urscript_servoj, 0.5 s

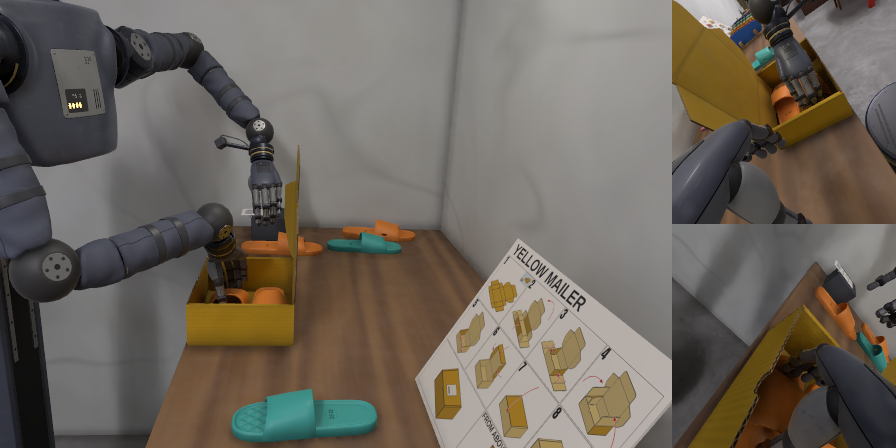R joints 22 6 -62 91 44 -65 -51, 333 136 36, 13 4 -99, -29 96 0, 87, tips 15 -4 124, 21 98 125, 4 98 125, -12 99 122, -28 96 106. L joints 28 97 -67 114 128 -33 -81, 327 383 152, 0 0 -100, -42 91 0, 88, tips 16 5 125, 21 -98 125, 4 -98 125, -12 -98 122, -27 -97 106. Torso joints 820. Base. Camera 753 -928 529, -16 95 -28, 98 18 4
servoj([0.3816, 0.0968, -1.0852, 1.5822, 0.7730, -1.1366, -0.8905]) # right
rq_move(23) # right
set_thumb([0.015, -0.004, 0.124]) # right
set_index([0.021, 0.098, 0.125]) # right
set_middle([0.004, 0.098, 0.125]) # right
set_ring([-0.012, 0.099, 0.122]) # right
set_little([-0.028, 0.096, 0.106]) # right
servoj([0.4826, 1.6943, -1.1747, 1.9823, 2.2357, -0.5728, -1.4212]) # left
rq_move(22) # left
set_thumb([0.016, 0.005, 0.125]) # left
set_index([0.021, -0.098, 0.125]) # left
set_middle([0.004, -0.098, 0.125]) # left
set_ring([-0.012, -0.098, 0.122]) # left
set_little([-0.027, -0.097, 0.106]) # left
set_torso([0.820])
set_base([0.000, 0.000, 0.0000])

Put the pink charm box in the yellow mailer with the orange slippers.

servoj([0.4327, 0.1250, -1.0213, 1.8228, 0.7870, -1.3427, -0.7418]) # right
rq_move(78) # right
set_thumb([0.015, 0.009, 0.124]) # right
set_index([0.021, 0.085, 0.125]) # right
set_middle([0.004, 0.085, 0.125]) # right
set_ring([-0.012, 0.087, 0.122]) # right
set_little([-0.028, 0.091, 0.108]) # right
servoj([0.4831, 1.6964, -1.1727, 1.9858, 2.2332, -0.5734, -1.4165]) # left
rq_move(21) # left
set_thumb([0.015, 0.005, 0.125]) # left
set_ring([-0.012, -0.098, 0.121]) # left
set_little([-0.027, -0.099, 0.105]) # left
set_torso([0.819])
